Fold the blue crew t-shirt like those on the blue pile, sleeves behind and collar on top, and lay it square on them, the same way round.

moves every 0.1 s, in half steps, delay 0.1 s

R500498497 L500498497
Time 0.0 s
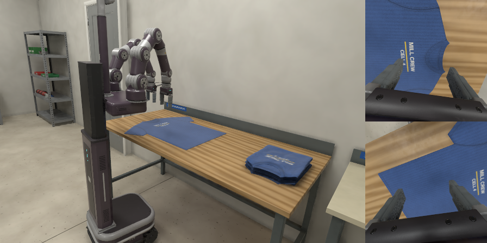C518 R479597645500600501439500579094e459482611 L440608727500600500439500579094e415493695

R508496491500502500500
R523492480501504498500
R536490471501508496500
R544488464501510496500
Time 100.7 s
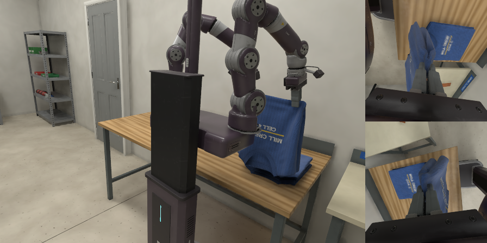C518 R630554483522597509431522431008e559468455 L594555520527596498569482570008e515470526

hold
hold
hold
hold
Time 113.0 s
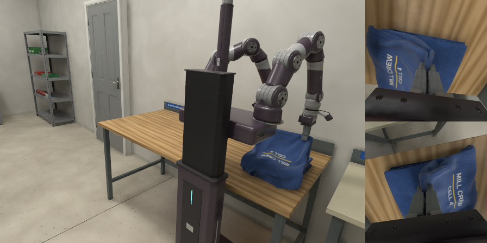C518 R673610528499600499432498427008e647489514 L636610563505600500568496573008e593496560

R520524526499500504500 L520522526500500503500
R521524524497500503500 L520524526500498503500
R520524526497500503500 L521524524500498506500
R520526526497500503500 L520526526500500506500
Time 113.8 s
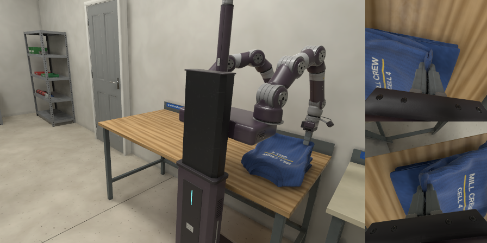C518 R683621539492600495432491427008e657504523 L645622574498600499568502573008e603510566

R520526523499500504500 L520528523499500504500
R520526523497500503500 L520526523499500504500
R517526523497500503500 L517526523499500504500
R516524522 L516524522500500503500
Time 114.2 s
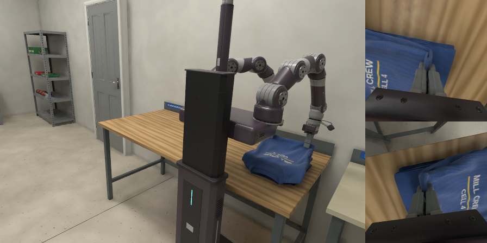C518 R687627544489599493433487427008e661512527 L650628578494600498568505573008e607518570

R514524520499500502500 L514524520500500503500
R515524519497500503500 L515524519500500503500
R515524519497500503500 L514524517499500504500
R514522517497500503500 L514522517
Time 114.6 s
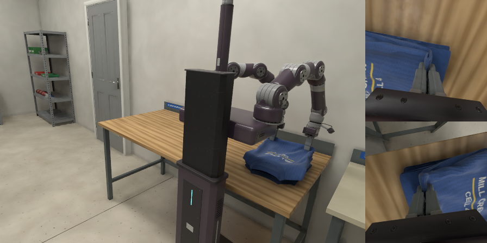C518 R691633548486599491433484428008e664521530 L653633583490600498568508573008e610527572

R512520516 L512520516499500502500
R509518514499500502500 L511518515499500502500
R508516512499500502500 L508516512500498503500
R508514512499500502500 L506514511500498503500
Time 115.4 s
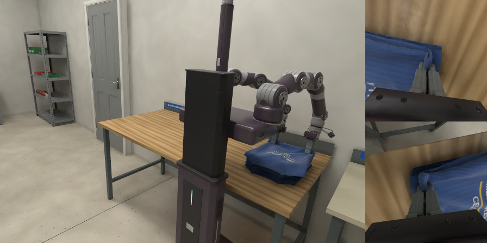C518 R695640553483598488434480428008e666532533 L658640587487599496567512573008e613540575

hold
L497498500
hold
hold
R500500503 L500500503
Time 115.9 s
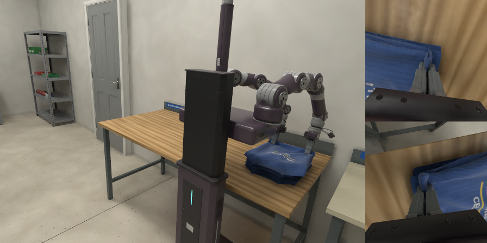C518 R696640553483598488434480428008e666533533 L658640587487599496567511573008e613540575

R500504506 L500504506
R500504506 L500506506
R502504504 L499504504
L499502504501500498500
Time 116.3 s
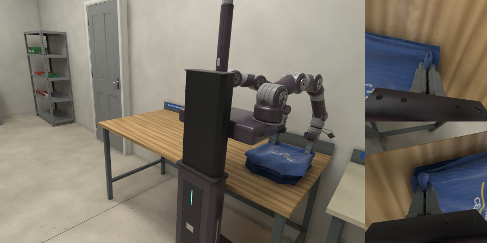C518 R696641553483598488434480428008e666534533 L658641588487599496567512573009e613542576

hold
R499500502
hold
R499500502500500500522 L499500502500500500522
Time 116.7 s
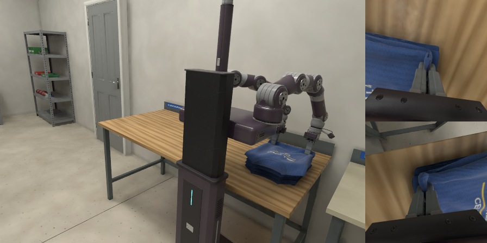C518 R696641554483598488434480428008e666535533 L659642589487599497567511573009e613542576

R499498502
L497498500
R499494502503500497500 L497494500501500498500
R499492502504500495500 L499492502501500496500
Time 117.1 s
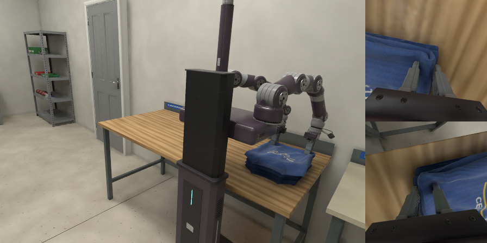C518 R697641554483598488433480428030e666534533 L659642589487599497567511573031e613542576

R503490505506500490500 L503490505501500493500
R506488511509500487500 L506488511502500491500
R511486515509500487500 L510486516504500490500
R514482517509500487500 L513484519502500489500
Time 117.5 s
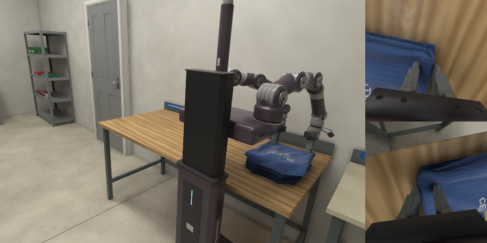C518 R698639556491599494432489427030e665530533 L661639591493600498568506573031e612538577

R514480517510500485500 L514480517502500489500
R514474517510500485500 L515474516504500490500
R509466514509500487500 L511468512504500490500
R503460505506500490500 L505460507502500491500
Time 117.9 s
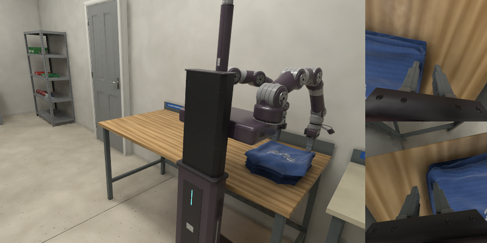C518 R702634559501600501432501427030e663524532 L664635594501600500568499573031e611534578

R496454499506500490500 L494454500501500493500
R492454493505500491500 L490456494502500494500
R494470495504500495500 L491470495
R495488496
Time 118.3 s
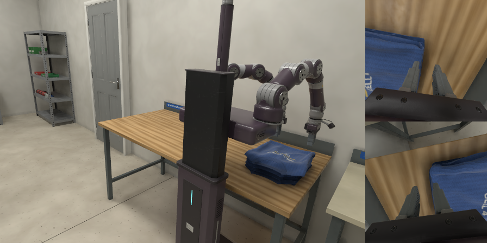C518 R701626559507600505432508427030e661515530 L663627594505600502568495573031e609525577

R497498500500500500500 L497498500
hold
hold
hold
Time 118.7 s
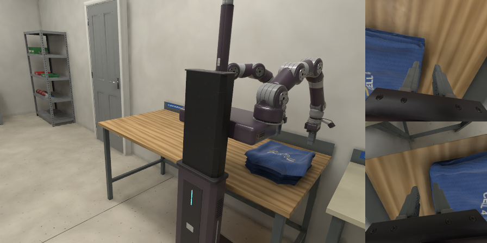C518 R701626559507600505432508427030e661515530 L663627594505600502568496573031e609525577

hold
hold
R497496500
hold
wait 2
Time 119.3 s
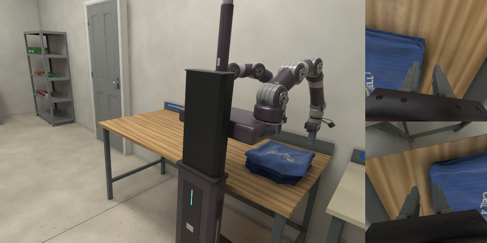C518 R701626559507600505432508427030e660515530 L663627594505600502568496573031e609525577

R494482495500500500540 L494480495500500497540
R489464491501500498540 L489462491500500497540
R486450488501500498540 L485450487500500497540
R483448486500500500533 L482448484501500498525
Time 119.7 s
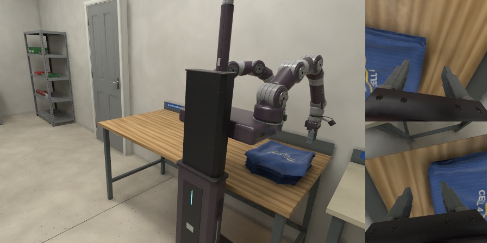C518 R700620557507600506432509427070e658509528 L662621592506600502568495573079e607518576

R480446483 L479446482
R477446477 L477446477500500500500
R473446473 L474446475498500499500
R468446470 L468444470
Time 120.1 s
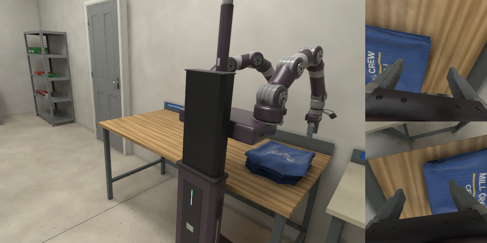C518 R696609553507600506432509427093e653499524 L658610588508600502568493573094e602507573

R464448466 L462446464
R460450460 L460448460
R456454456 L457452457
R454456452 L453456454
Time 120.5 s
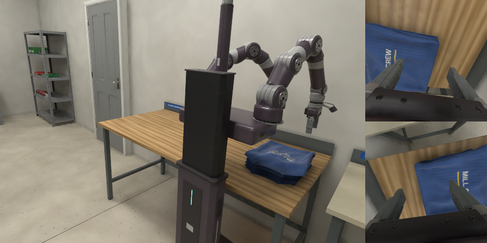C518 R688599545508600506432509427093e646489517 L650599580508600502568493573094e594496567

R451460449496500502500 L450460451
R450464448 L448464450
R448468447497500503500 L447468448497500503500
R447472445 L447472445
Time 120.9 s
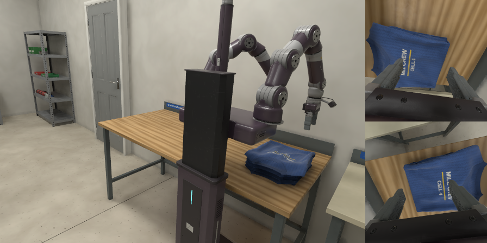C518 R678592534507600504432508427093e637480509 L640592569508600502568494573094e585487562

R447476445497500503500 L447476445497500503500
R448480447 L448480447
R451484452497500503500 L451484452497500503500
R457486457497500503500 L457488457
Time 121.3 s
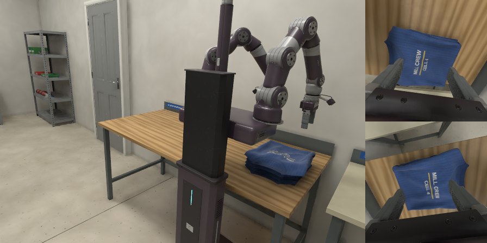C518 R668588523506600504432507427093e628475502 L630588558507600501568495573094e577481557

R473492473 L473492473
hold
hold
hold
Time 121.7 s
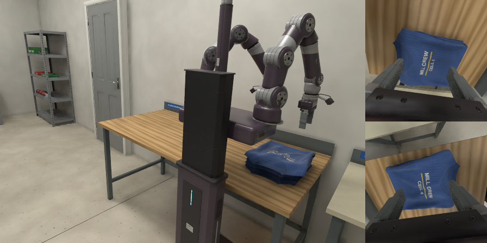C518 R665587520505600503432506427093e625473500 L627587555506600500568496573094e575480555

hold
hold
R497498500 L498500499
hold
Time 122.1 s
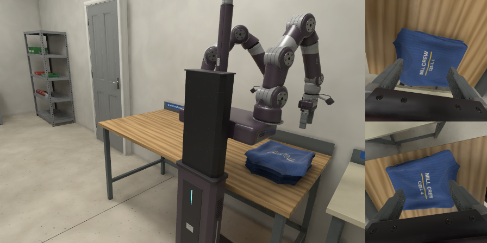C518 R665587520505600503432505427093e626473500 L627587555506600500568496573094e575480555

hold
hold
B497500500
L497498500 B488500500
B476500500
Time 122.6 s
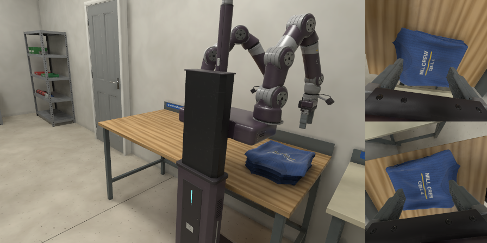C518 R665587520505600503432505427093e624473499 L627587555506600500568496573094e574480554

B463500500
B451500500
B442500500
B437500500
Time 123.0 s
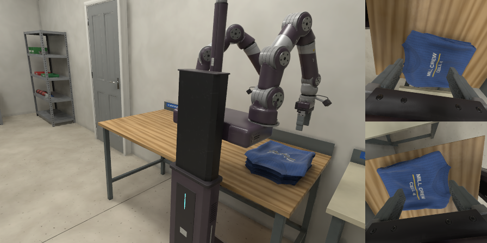C518 R653587508505600503432505427093e610473485 L615587543506600500568496573094e560480541

B434500500
B433500500
B437500500
B442500501
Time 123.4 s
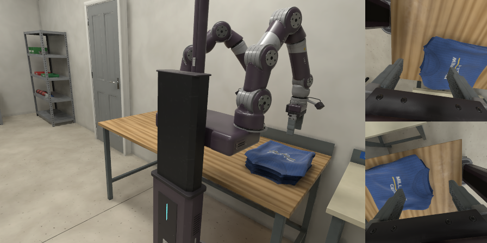C518 R633587489505600503432505427093e592474467 L595587524506600500568496573094e541480522

B451500501
B461500500
B474500500
B487500500
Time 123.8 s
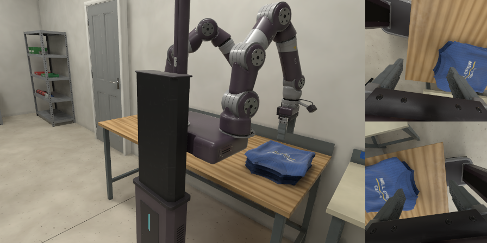C518 R619587475505600503432506427093e579474455 L581587510506600500568496574094e529480510

hold
hold
hold
hold
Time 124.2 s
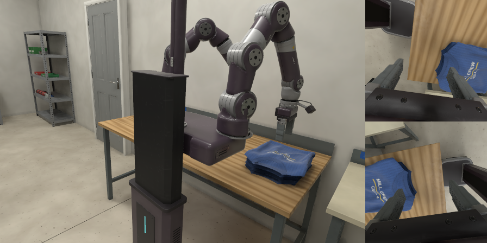C518 R619587475505600503432505427093e579474455 L581587510506600500568496574094e528480510

hold
hold
hold
hold
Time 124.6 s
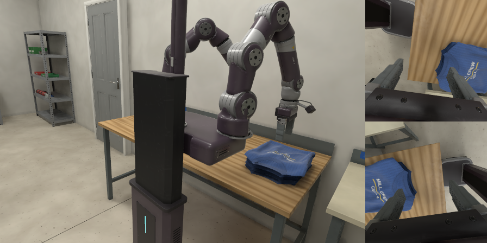C518 R618587474505600503432505427093e579474455 L580587509506600500568496574094e528480510

hold
hold
hold
hold
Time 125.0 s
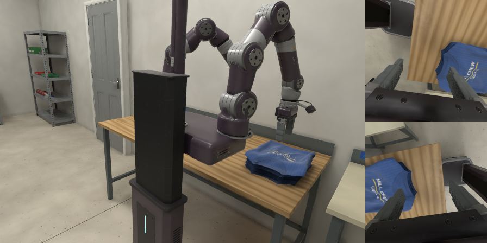C518 R618587475505600503432505427093e579474455 L581587510506600500568496574094e528480510

hold
hold
hold
hold
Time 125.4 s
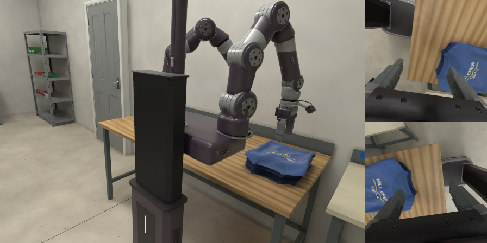C518 R618587475505600503432505427093e579474455 L581587510506600500568496574094e528480510

hold
hold
hold
hold
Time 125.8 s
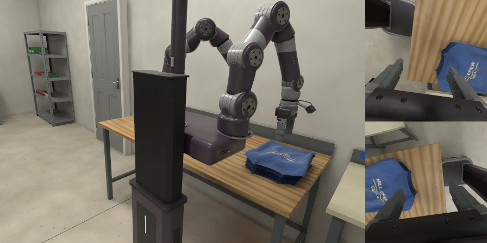C518 R618587475505600503432505427093e579474455 L581587510506600500568496574094e528480510

done
